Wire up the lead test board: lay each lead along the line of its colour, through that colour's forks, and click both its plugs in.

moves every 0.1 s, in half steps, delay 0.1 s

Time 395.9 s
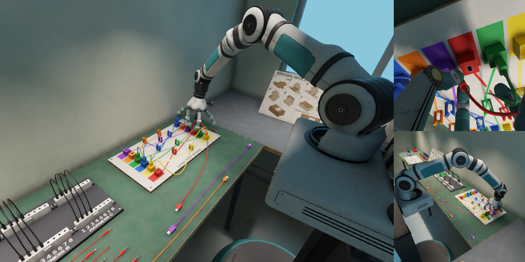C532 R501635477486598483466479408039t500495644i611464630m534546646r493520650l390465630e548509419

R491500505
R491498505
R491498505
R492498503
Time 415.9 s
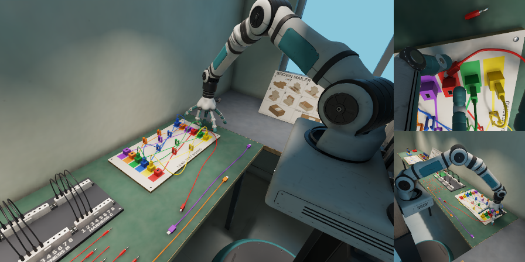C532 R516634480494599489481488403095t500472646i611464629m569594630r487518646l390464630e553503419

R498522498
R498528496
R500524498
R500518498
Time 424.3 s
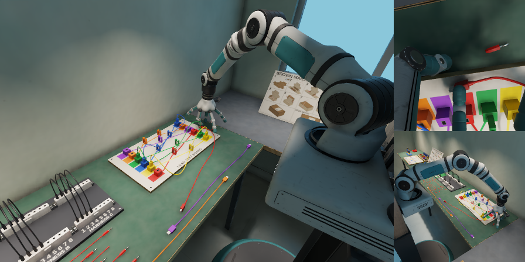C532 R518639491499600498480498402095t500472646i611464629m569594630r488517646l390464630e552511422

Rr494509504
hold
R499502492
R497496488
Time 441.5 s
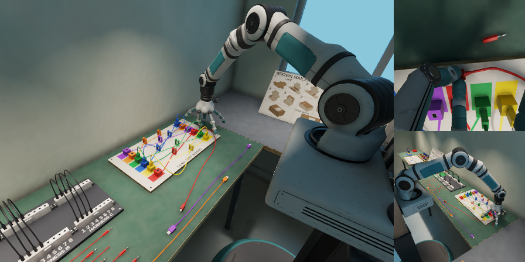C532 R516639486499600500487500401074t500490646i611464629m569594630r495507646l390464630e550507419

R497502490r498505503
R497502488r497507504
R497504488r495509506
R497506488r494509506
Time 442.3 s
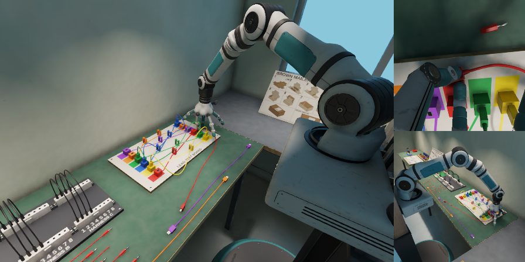C532 R514641483500600500487500401081t500490646i611464629m569594630r489515651l390464630e549506418

R499500492t500499501
Rr502497498
R501504494t500499501
R500504496t500498501
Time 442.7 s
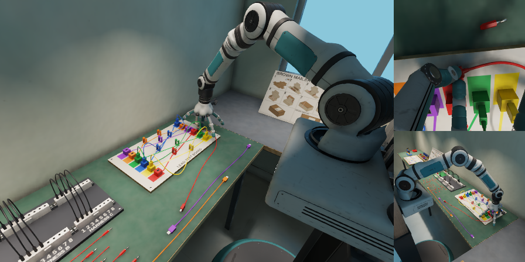C532 R514640482499600500487500401076t500490647i611464629m569594630r493509647l390464630e549506418

hold
Rt500497501r501499499
Rt500496501
Rr501498498
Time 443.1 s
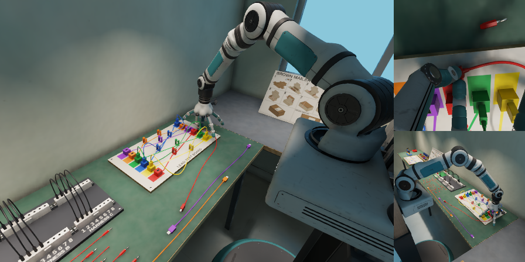C532 R514640482499600501487500401075t500490646i611464629m569594630r494508647l390464630e549506418

Rt500496502
R500502496r500500499
R500498496t500499502r499501501
R502494496t500503501
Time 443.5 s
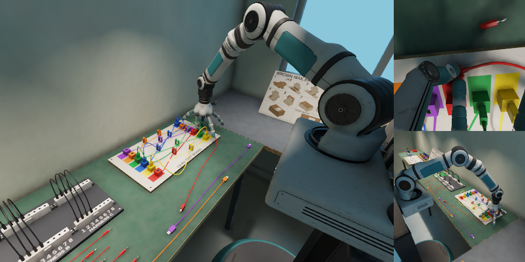C532 R513641482499600500487500401076t500487648i611464629m569594630r495507645l390464630e549506418

Rt500506499
R502496498t500508497
Rt500506496
Rt500502495
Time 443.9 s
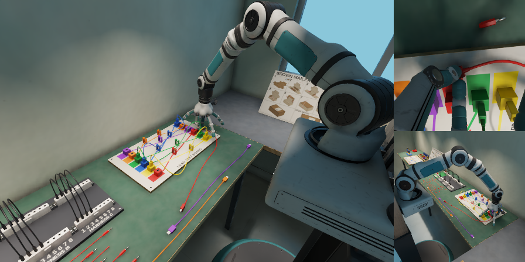C532 R514640481500600500487500401074t500492648i611464629m569594630r494508646l390464630e549505418

Rt500498499
Rt500496501
R500498498t500497503
Rt500498502
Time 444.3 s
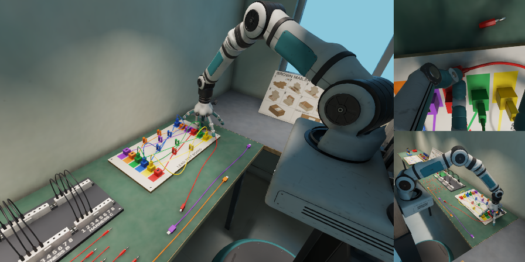C532 R514640482500600500487500401074t500492645i611464629m569594630r494508646l390464630e549505418

hold
hold
Rt500493500r497505501
hold
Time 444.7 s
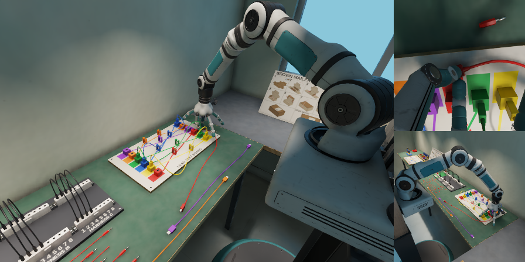C532 R514640481500600500487500401075t500490647i611464629m569594630r494508646l390464630e549505418

Rt500493499
Rt500492500r497504500
Rr497504500
Rr497504500
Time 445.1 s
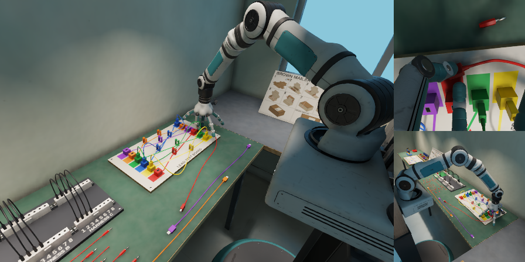C532 R514640481500600500487500401085t500482646i611464629m569594630r491513647l390464630e549505418

hold
hold
hold
hold
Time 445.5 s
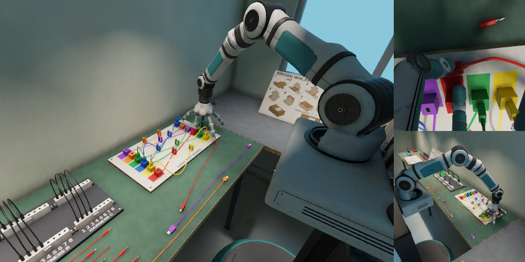C532 R514640481500600500487500401090t500478647i611464629m569594630r488517647l390464630e549505418

hold
hold
hold
R502490500
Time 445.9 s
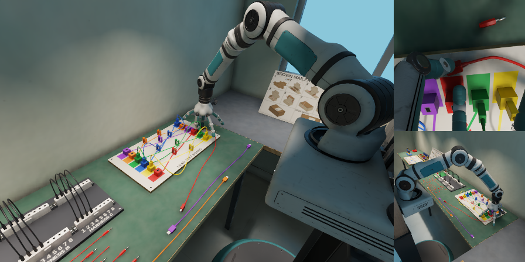C532 R514640481500600500487500401091t500477647i611464629m569594630r488517647l390464630e549505418

R504484502500498500500
R511486513500496500500
R516490522500494500500
R512494517
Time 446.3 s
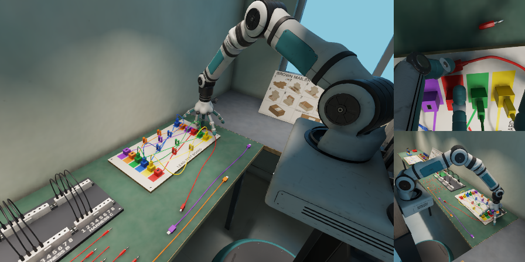C532 R514638483500600500488500401091t500478647i611464629m569594630r488517647l390464630e550505418

R504498504500498500500
hold
hold
Rt500510500
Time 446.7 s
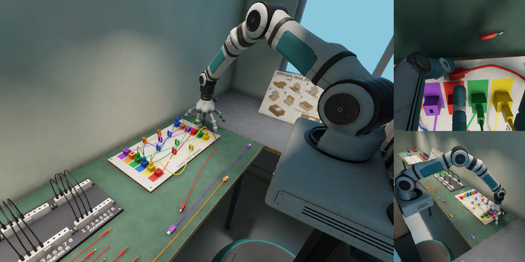C532 R516638485500600500491500400091t500477647i611464629m569594630r488517647l390464630e550505419

Rt500512500
hold
hold
Rt500502500
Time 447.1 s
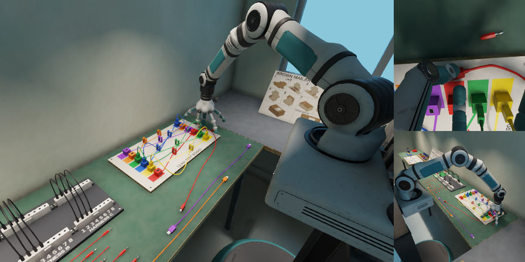C532 R516638485500600500491500400084t500488647i611464629m569594630r488517647l390464630e550505419

hold
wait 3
Rr506492500
hold
Rr505492499
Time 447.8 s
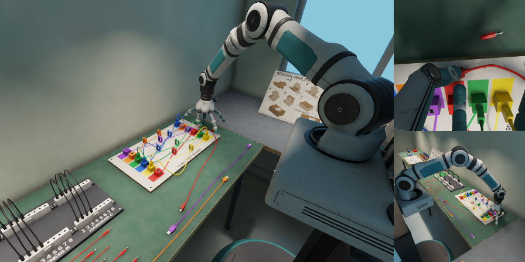C532 R516638485500600500491500400080t500490647i611464629m569594630r490514648l390464630e550505419

Rr503496499
hold
hold
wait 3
R504502498
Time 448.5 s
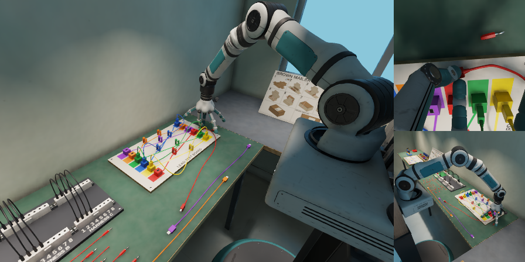C532 R516638485500600500491500400075t500490647i611464629m569594630r494508647l390464630e550505419

R508504499
R506506499
R502506496
R501502494
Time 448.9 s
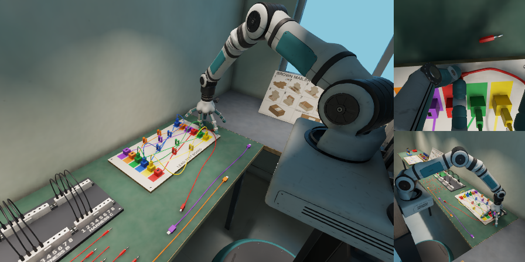C532 R517639485500600500491500400075t500490647i611464629m569594630r494508647l390464630e551506419

R499502492
R499502490r499502501
R499502490r498504502
R497502490r496506503
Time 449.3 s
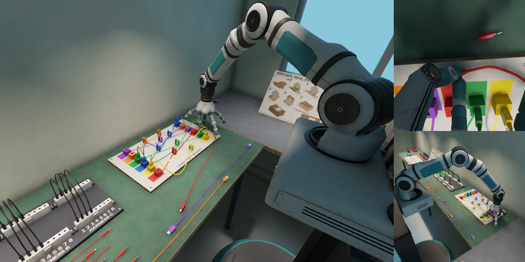C532 R516639484500600500491500400074t500490647i611464629m569594630r495506645l390464630e550506419

R497504488r495508504
R497506488r494510505
R497506490r494510506
R497504492r498503502
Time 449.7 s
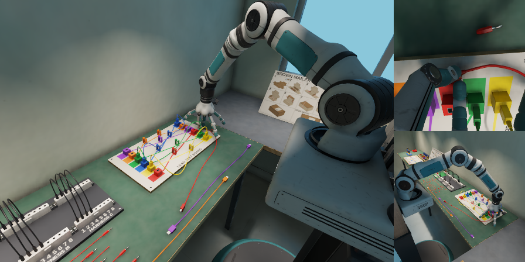C532 R515640482500600500490500400079t500490647i611464629m569594630r491513649l390464630e550505418

R499500492r503496498
R499500492r504493496
R499500494
R501502494t500500499r502496498
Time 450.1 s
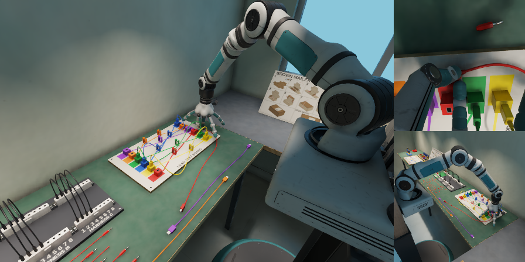C532 R515640481500600500491500400077t500490647i611464629m569594630r493511648l390464630e549505418

R500504496t500499499
hold
Rt500499501r501498499
Rt500499502r502497499
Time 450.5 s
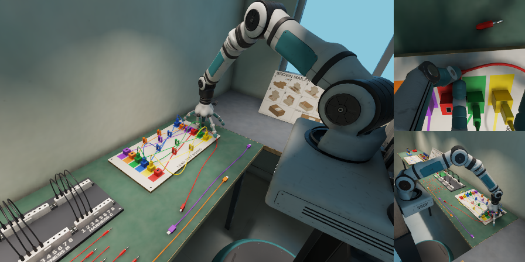C532 R515641481500600500491500400076t500490645i611464629m569594630r494509647l390464630e549505418

Rt500499503
Rr502497499
R502506498t500499502r502497498
R504506500r501498498
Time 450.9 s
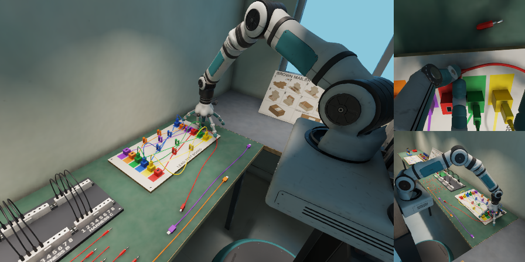C532 R515640481500600500491500400075t500489648i611464629m569594630r495507647l390464630e549505418

R504508502
R504508502t500502496r498500500
Rt500503494
R504504500t500501494
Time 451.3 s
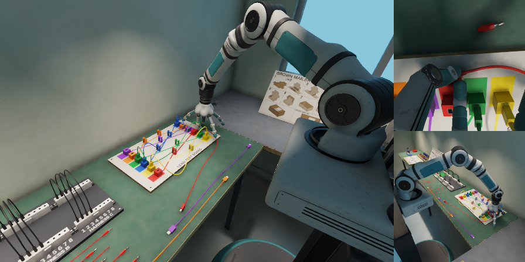C532 R515641481500600500491500400076t500490647i611464629m569594630r494510647l390464630e549506418

Rt500503494r499496499
Rt500504498r500494499
Rt500505501r501492497
hold
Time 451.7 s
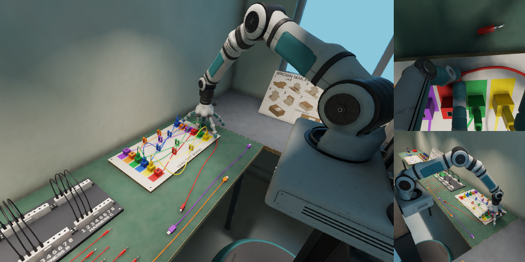C532 R515642482500600500491500400078t500489644i611464629m569594630r492511648l390464630e549506418

Rt500489505r501499497
Rt500484504r500501498
Rt500480503r499503499
Rt500486500r499502500
